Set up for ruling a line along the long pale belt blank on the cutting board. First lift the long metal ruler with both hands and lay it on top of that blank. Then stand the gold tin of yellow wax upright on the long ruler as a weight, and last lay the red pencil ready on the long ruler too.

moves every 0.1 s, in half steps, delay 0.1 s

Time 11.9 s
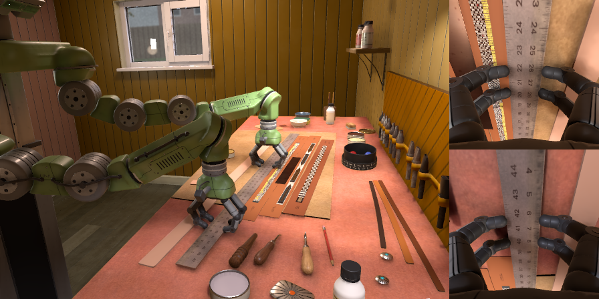C517 R494610434500600500408500539040t518471631i518527630m482527630r482471631e420571431 L540610541500600500408500539041t518530631i518473630m482473631r482529631e463551532

R494478500t500505498i500489495m500489495r500512495 L493480498t500493497i500511496m500513495r500486495
R493466501t500506498i500488495m500488495r500513495 L490466501t500492497i500512496m500514495r500485495
R487456503i500487495m500487495r500514494 L486452502i500513495m500515494r500484494
R484446503t500507498i500486495r500515494 L481442503500500500500t500491496i500514494m500516493
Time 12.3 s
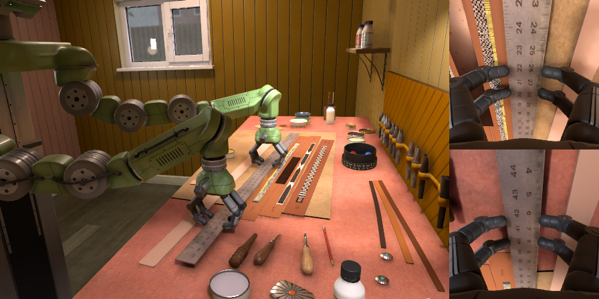C517 R494607434500600500408500539040t518470631i518527630m482527630r482471631e420569431 L540607542500600500408500539040t518530631i518473631m482473631r482529631e463550532

R484452503t500508497i500486494m500485494r500516493 L481444503i500515494m500517492r500483493
R486466502i500485494r500517493 L486458502t500490495i500516493m500518492r500482492
R492480499t500509497i500484493m500484493r500518492 L492474499
R496490498 Lt500489495i500517492m500519491r500480492
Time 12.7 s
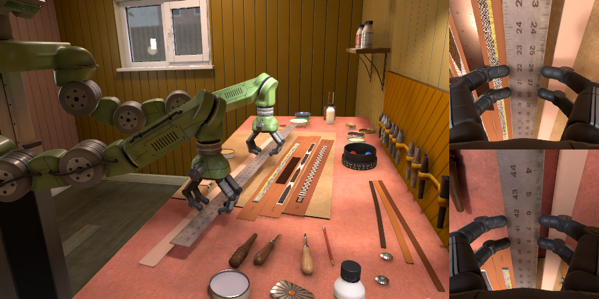C517 R492597435500600500408501539040t518470631i518527630m482527630r482471631e419562431 L537597543500600500408500539040t518530631i518473631m482473631r482529631e461546532

Rt500510496i500482492m500482492r500520491e497466500 Lt500488495i500518492m500520490r500479491
Li500519491m500521490
Rt500511495i500481491m500481491r500521490 Lt500487494i500520490m500522489r500478490
Li500521490r500477489
Rt500513495i500479490m500479490r500523489e497468500 L493494498t500486493i500521489m500523488r500476489
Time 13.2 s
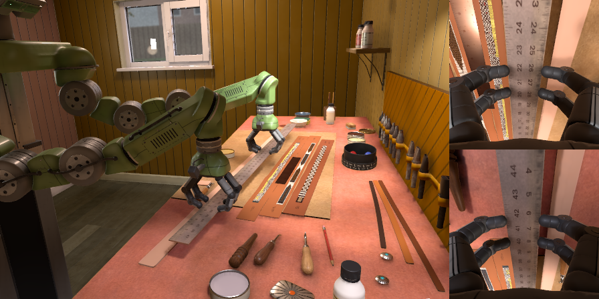C517 R492596435500600500408500539040t518470631i518527630m482527630r482471631e419561431 L537596543500600500408500539040t518529631i518473631m482473631r482529631e461545532

Re497468500 L490492498t500485493i500522489m500524487r500475488
Rt500514494i500478489m500478489r500524488e497468500 L490490498
Ri500477488m500477488r500525487e497468500 L492492497t500484492i500524487m500526486r500474487
hold
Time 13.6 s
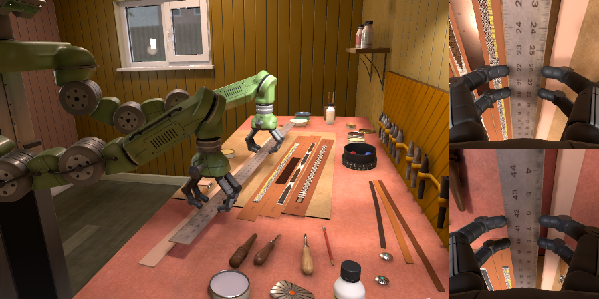C517 R492596435500600500408500539040t518471631i518527630m482527630r482471631e419561431 L537596543500600500408500538040t518529631i518473631m482473631r482529631e461546532

Rt500515493i500475487m500475487r500526486 Lt500483492i500525486m500527485r500472486
hold
R490498501t500516493i500474486m500474486r500528485 L490496498t500482491i500527485m500529484r500471485
R480500502 L479498497
R464502502t500518492i500473485m500473485r500529484 L463500498t500481490i500528484m500530482r500470483
R443506502i500472484m500472484r500530483 L442502498
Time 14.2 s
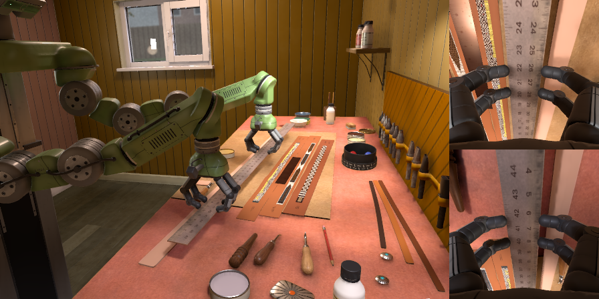C517 R489597435500600500408501539040t518470631i518527630m482527630r482471631e415562431 L535596543500600500408500538040t518529632i518473631m482473632r482529631e457549532

R433514503 L432510499t500480490i500529483m500531481r500468482
R436524503 L436522497
R452534503 L451532498
R471544504 L473542500
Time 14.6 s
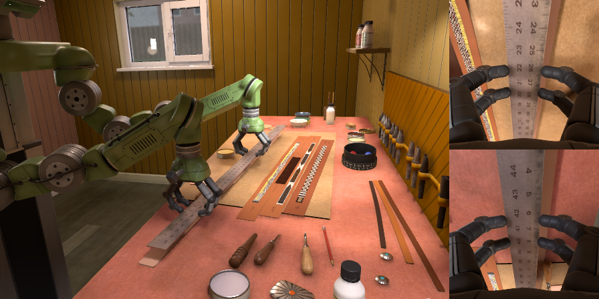C517 R478600435501600499408501539040t518471631i518527630m482527630r482471631e406566431 L524599543501600500408501539040t519529632i518473631m482473632r482529631e449556531

R487542503 L489542499
R494532502 L496530498
R497518503 L496514498
R496506501
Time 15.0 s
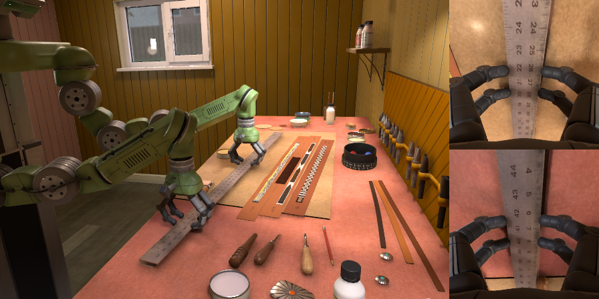C517 R475608436500600499408501539040t518471631i518527630m482527630r482471631e402573431 L520608543500600500408500539040t519529632i518473631m482473632r482529631e446563531

hold
Re496464498
Re497464500
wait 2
Rt500511496i500483493m500483493r500518492 L496498496t500488495i500518492m500519491r500481492
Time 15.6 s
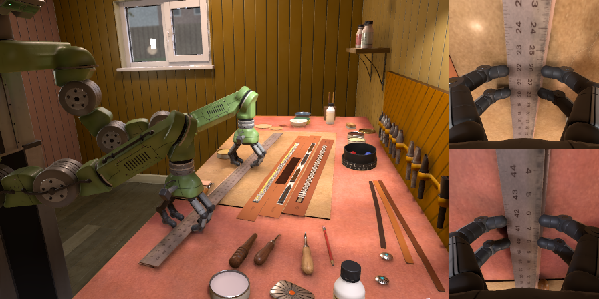C517 R475609436500600500408501539040t518471631i518527631m482527630r482471631e402574431 L520609543500600500408500539040t519529632i518473631m482473632r482529631e446564531

Rt500501500i500498500m500498500r500502500 Lt500499500i500502500m500502500r500498500
Rt500499500i500501500m500501500r500499500 Lt500501500i500499500m500499500r500501500
Rt500498500i500502500m500502500r500498500 Lt500502500i500498500m500498500r500502500
Rt500497500i500503500m500503500r500497500 Lt500503500i500497500m500497500r500503500
Rt500496500i500503500m500503500r500497500 L497500500t500504501i500494501m500493501r500505501
Rt500497501i500504501m500504501r500497501 Lt500502500m500495500r500503500
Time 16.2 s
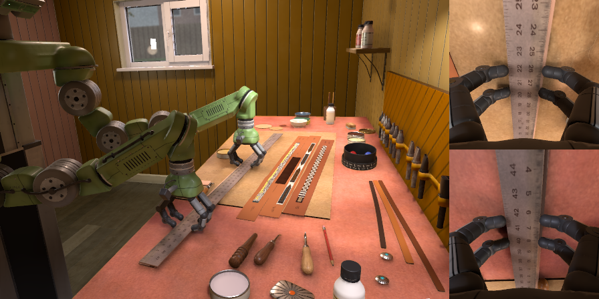C517 R474609436500600500408500539044t518469631i518528631m482529631r482470631e402574431 L520609543500600500408500539044t519531632i518471631m482472632r482530632e446564531

Rt500499501 Li500497500
R499492499 L497492500
R499480499t500501500 L497478500
R497476500 L497474500
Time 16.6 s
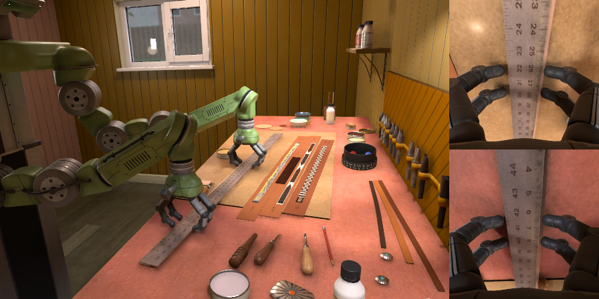C517 R475609436500600500408500539050t518466632i518532632m482532632r482467632e402574431 L520609543500600500408500539050t519533632i518467632m482467632r482533632e446564531

R496486498
R496494498
hold
hold
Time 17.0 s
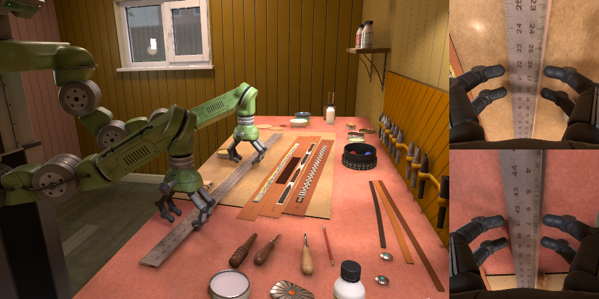C517 R474606436500600500408500539049t518467632i518532632m482532632r482467632e402571431 L520606543500600500408500539050t519533632i518467632m482467632r482533632e446562531

L496496498
Lt500501502i500498503m500498503r500502503
R497490500 L497492500t500505507i500492510m500493510r500507510
R497478497499500499500 L497486500t500512514i500489514m500489514r500511514
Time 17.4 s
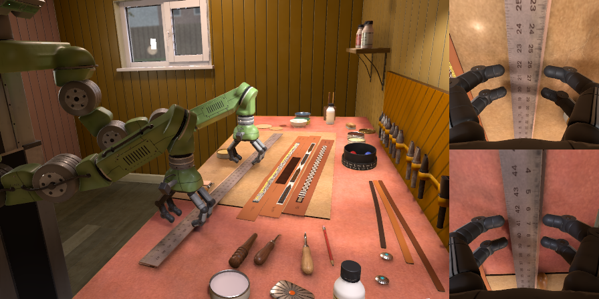C517 R474606436500600500408500539049t518467632i518532632m482532632r482467632e402571431 L520605543500600500408500539053t519534633i518465634m482465634r482535634e446562531

R494458487498502494500 L497476500t500514512i500489510m500489510r500511510
R489446472496504490500 L494466502t500510506i500491505m500491505r500509505
R481448448496506490500 L488458513
R474462422496508490500 L480456526
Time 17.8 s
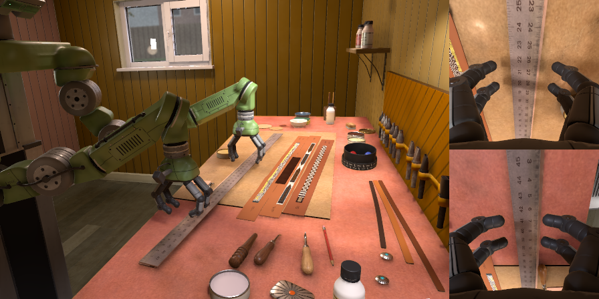C517 R474597432505600498409506541049t518467632i518532632m482532632r482467632e400566431 L520600544500600500408500539081t519548647i518451646m482451646r482549646e446559532

R472472408496510493500 L472466541t500502500
R472478405496512493500e469486468 L466480552e492494512
R473480406498512491500e472492469 L462492557
R470480406498510491500e479506468 L461498561
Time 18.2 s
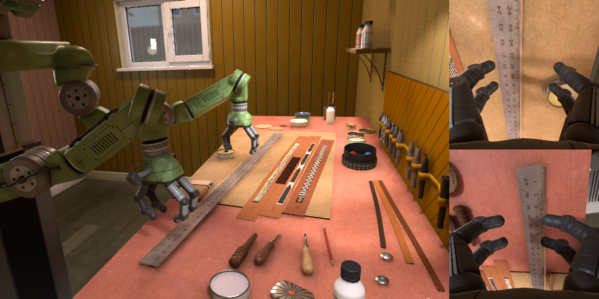C517 R468591412512599495413513548049t518467632i518532632m482532632r482467632e393564424 L514594553500600500408500539085t519551647i518450646m482450647r482550647e443555535

R470480406496510493500e493510483 L461500561e473490524
R472478405496512493500e488504468 L462498560e487488512
R472480405498512491500e491506465 L464496556e480496523
R472482405496510493500e492508464 L464500553e482500522
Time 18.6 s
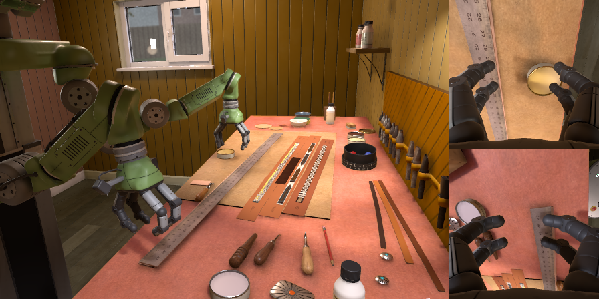C517 R463586392517598492418519554049t518467632i518532632m482532632r482467632e389565417 L506594567500600500408500539085t519551647i518450646m482450647r482550647e437554541

R474480413496510493500e493502468 L470498545
R478482426496508493500e493498474 L477498534
R483488448498506494500 L483498523
R489494467497504497500 L489498512
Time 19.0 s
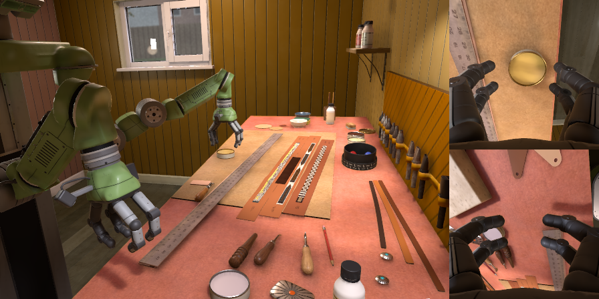C517 R458583373523597489423525559049t518467632i518532632m482532632r482467632e387565409 L500594576500600500408500539085t519551647i518450646m482450647r482550647e433554545

R494498484 L494498505
hold
hold
R497498500
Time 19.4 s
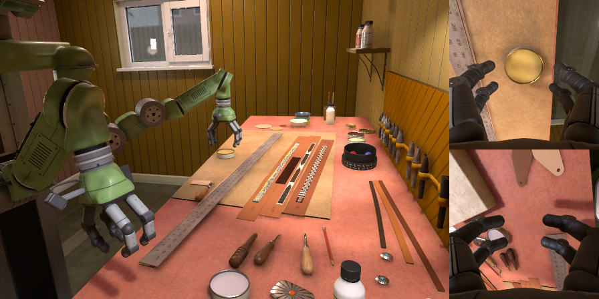C517 R457582371523597488424526560049t518467632i518532632m482532632r482467632e387566409 L500594577500600500408500539085t519551647i518450646m482450647r482550647e433554545

hold
hold
L499498499
R499500499 L501500499
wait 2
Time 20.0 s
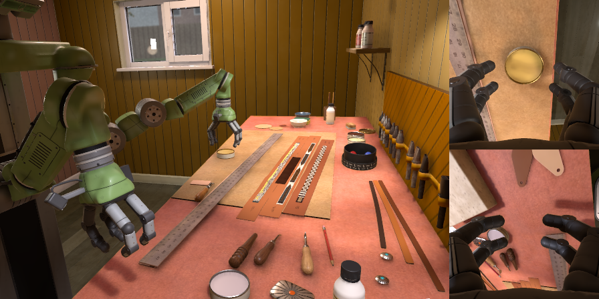C517 R457582371523597488424526560049t518467632i518532632m482532632r482467632e387566409 L500594577500600500408500539085t519551647i518450646m482450647r482550647e433554545

R497500500
hold
L497502500
L497514500500498500500
L497526500
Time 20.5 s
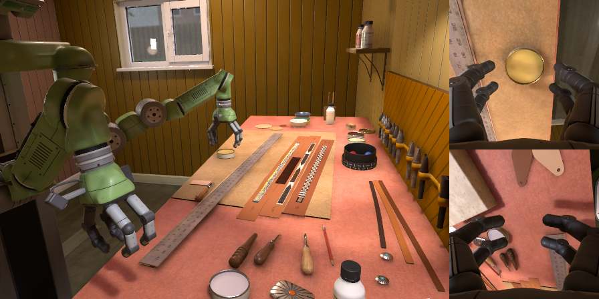C517 R457583371523597488424526560049t518467632i518532632m482532632r482467632e387566409 L500595577500600500408500539085t519551647i518450646m482450647r482550647e433555546

L497538500
L497542500
L497534500
L497522500
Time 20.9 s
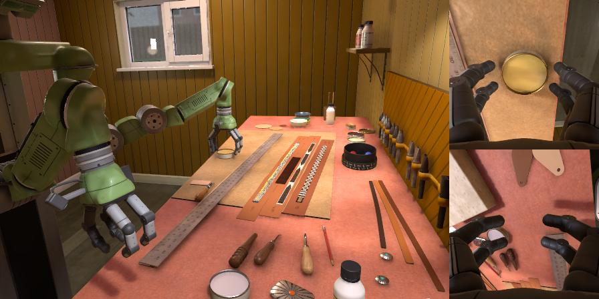C517 R457583371523597488424526560049t518467632i518532632m482532632r482467632e387566409 L500604577500600500408500538085t519551647i518450646m482450647r482550647e433560545

hold
hold
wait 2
Lt500494500i500505500m500505500r500495500
hold
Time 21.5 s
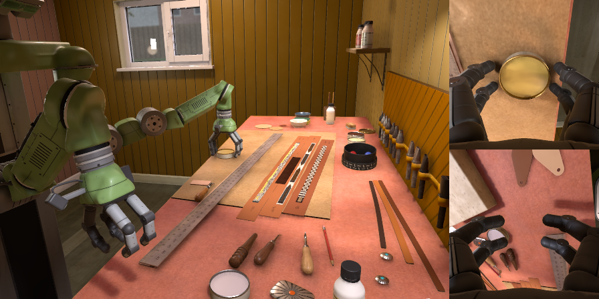C517 R457583371523597488424526560049t518467632i518532632m482532632r482467632e387566409 L500606577500600500408500538085t519551647i518450646m482450647r482550647e433563545

L497500500i500505500m500505500r500495500
Li500505497m500505497r500495497
Lt500499500i500505496m500505496r500495496
Lt500499499i500506493m500505493r500495493
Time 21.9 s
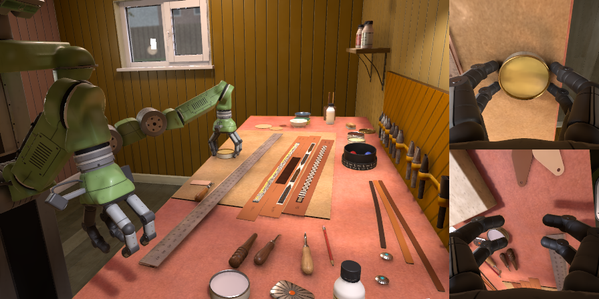C517 R457583371523597488424526560049t518467632i518532632m482532632r482467632e387566409 L500606577500600500408500538073t519545647i518456646m482456646r482544646e433563545

Lt500497496i500505493m500504493r500496493
Lt500495494m500504493r500496493
Lt500495493i500499502m500505493r500501502
Lt500495494m500500501
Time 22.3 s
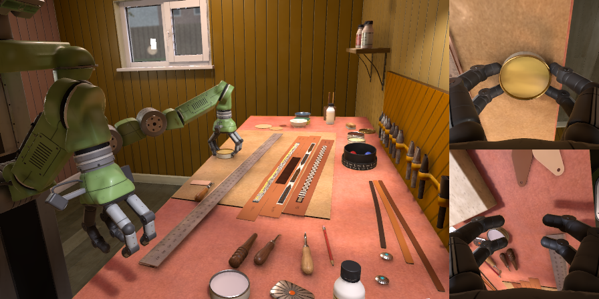C517 R457583371523597488424526560049t518467632i518532632m482532632r482467632e387566409 L500606578500600500408500538064t519541642i518461638m482463637r482539637e433563545

Lt500496501i500509498m500506501r500491498
Lt500492502i500516494m500513499r500483494
Lt500488501i500520493m500520495r500480493
Lt500487499m500518495
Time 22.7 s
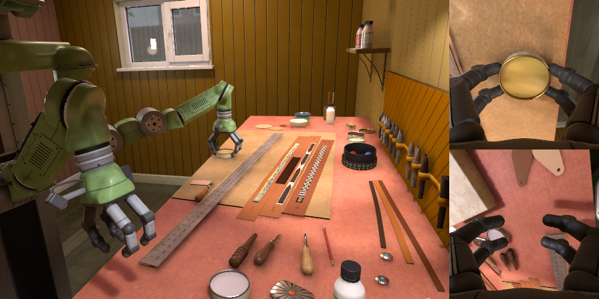C517 R457583371523597488424526560049t518467632i518532632m482532632r482467632e387566409 L500606578500600500408500538061t519539642i518463639m482464637r482538639e433563545

Li500517495m500517496
Lm500516496
L497500497
L497502497
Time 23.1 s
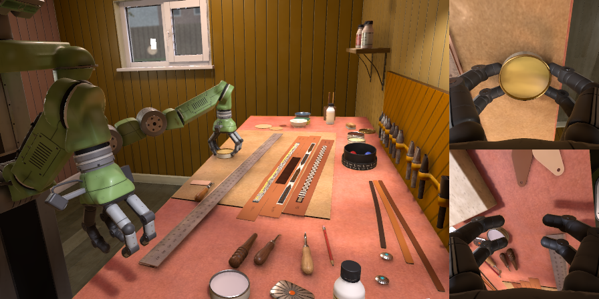C517 R457583371523597488424526560049t518467632i518532632m482532632r482467632e387566409 L500606577500600500408500538060t519539642i518463638m482465636r482538638e433563545

hold
L497502500
hold
hold
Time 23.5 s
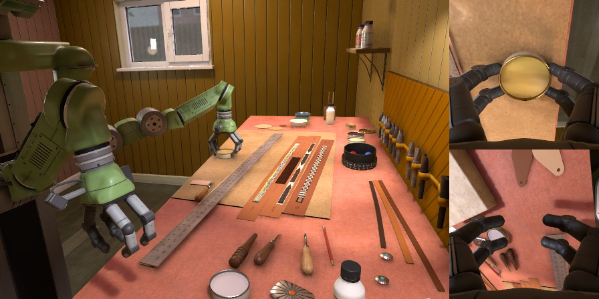C517 R457583371523597488424526560049t518467632i518532632m482532632r482467632e387566409 L500606577500600500408500538060t519539642i518463638m482465636r482538638e433563545

L497490500
L500476497
L509458495
L518446490
